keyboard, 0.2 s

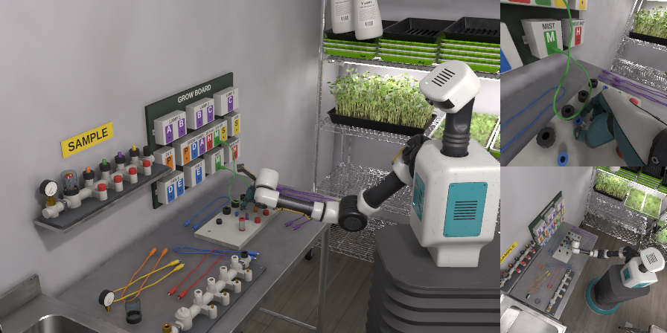R -21 939 1777, -48 87 13, 25 0 97, 14, tips 15 27 125, 15 67 126, 7 44 75, -10 40 66, -21 39 60. Base. Camera 975, 0 40 92, 100 0 0

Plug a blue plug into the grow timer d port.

> a1 x1
